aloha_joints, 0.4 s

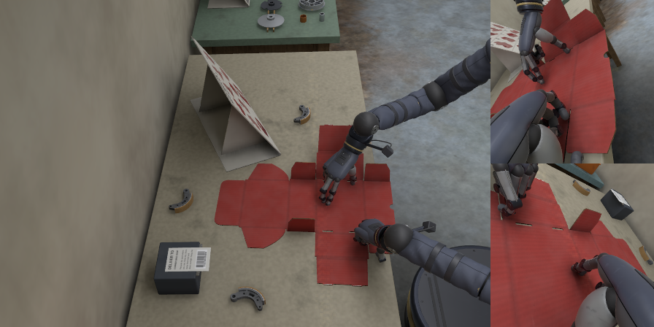R joints 31 19 -43 92 35 -64 -2, 548 -36 15, 3 1 -100, 72 69 3, 96, tips 15 -12 122, 23 104 125, 6 107 125, -10 40 66, -21 39 60. L joints 22 45 -40 101 72 -54 -39, 467 159 0, 5 -9 -100, -39 91 -10, 31, tips 15 -14 107, 16 -78 108, 6 -43 74, -10 -40 66, -21 -39 60. Torso joints 699. Base. Camera 667 1131 1251, 10 -72 -69, -100 -7 -7
[0.380, 0.782, -0.707, 1.769, 1.264, -0.937, -0.679, 0.32, 0.015, -0.014, 0.107, 0.016, -0.078, 0.108, 0.006, -0.043, 0.074, -0.010, -0.040, 0.066, -0.021, -0.039, 0.060, 0.543, 0.331, -0.753, 1.603, 0.616, -1.114, -0.033, 1.00, 0.015, -0.012, 0.122, 0.023, 0.104, 0.125, 0.006, 0.107, 0.125, -0.010, 0.040, 0.066, -0.021, 0.039, 0.060, 0.699, 0.000, 0.000, 0.000]

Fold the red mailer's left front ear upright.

[0.395, 0.771, -0.711, 1.788, 1.253, -0.952, -0.643, 0.30, 0.017, -0.017, 0.107, 0.016, -0.078, 0.107, 0.006, -0.043, 0.074, -0.010, -0.040, 0.066, -0.021, -0.039, 0.060, 0.543, 0.324, -0.763, 1.570, 0.629, -1.115, -0.049, 0.91, 0.016, -0.008, 0.123, 0.024, 0.106, 0.124, 0.009, 0.103, 0.126, -0.010, 0.040, 0.066, -0.021, 0.039, 0.059, 0.698, 0.000, 0.000, 0.000]
